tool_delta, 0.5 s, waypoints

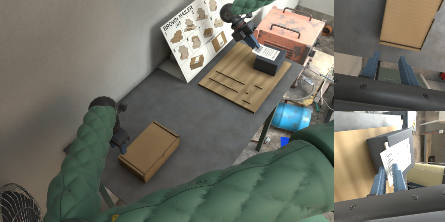R 378 939 1108, 63 64 -43, 53 -77 -36, 14. L -223 878 527, 3 100 -2, 78 -4 -62, 40. Camera 1041, -5 79 61, 100 6 0

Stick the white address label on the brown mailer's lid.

R500500500500500500493 L500500500
